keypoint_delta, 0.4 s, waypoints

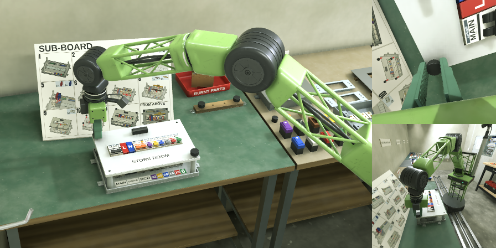R -209 1088 1333, 0 100 0, 23 0 -97, 23. Base. Camera 1165, 3 61 79, 100 -5 0

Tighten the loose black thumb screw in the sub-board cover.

R500500500521500515478500485 B500500500
